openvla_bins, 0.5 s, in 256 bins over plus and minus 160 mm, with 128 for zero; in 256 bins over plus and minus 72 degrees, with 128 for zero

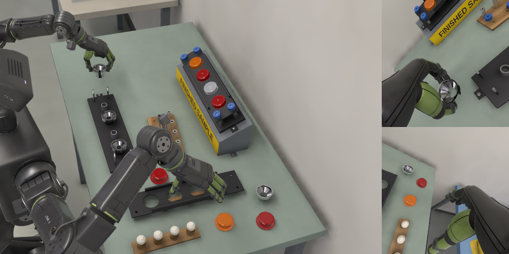R 13 164 1281, -5 72 70, 100 2 5, 96, tips 15 -12 123, 21 106 124, 4 106 125, -13 107 122, -28 104 102. L -340 -221 1865, -5 71 70, -98 11 -17, 46, tips 15 -16 124, 24 -77 125, 7 -76 125, -10 -41 57, -22 -41 51. Base. Camera 1261, 5 -72 -70

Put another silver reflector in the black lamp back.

128 128 128 128 128 128 255 128 128 128 128 128 128 128 128 128 128 128 128 128 128 128 140 157 84 126 153 151 82 128 128 128 128 128 128 128 128 128 127 127 127 128 128 128 128 128 128
